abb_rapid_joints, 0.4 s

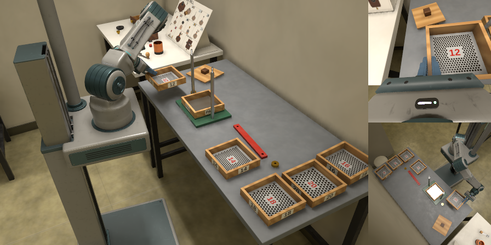R joints -44 69 48 103 65 -78 141, 319 527 114, 73 17 -67, 21 -98 -1, 10. Torso joints 594. Base. Camera 57 -1076 950, 20 78 -59, 96 -28 -5
MoveAbsJ [-43.7,69.0,47.9,103.0,65.0,-78.4,140.7], vmax, fine, tool0;
g_MoveTo 9.6;
Set_torso [594.1];
Set_base [0.0,0.0,0.0];

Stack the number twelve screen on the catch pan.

MoveAbsJ [-35.5,63.9,48.2,119.5,64.3,-81.1,150.3], vmax, fine, tool0;
g_MoveTo 0.0;
